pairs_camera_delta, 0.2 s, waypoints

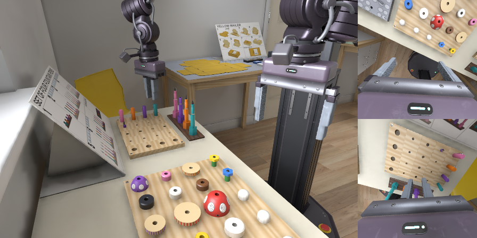R -94 -83 826, 4 91 41, -72 -26 65, 22. L 213 7 462, 4 91 42, -69 -28 67, 110. Camera 1133, -3 -91 -42

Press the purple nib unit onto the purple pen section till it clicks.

R: position x=-48 y=+18 z=+18 rotation rx=-0.1 ry=-0.1 rz=+0.2 | L: position x=+0 y=+0 z=+0 rotation rx=+0.0 ry=-0.1 rz=+0.0
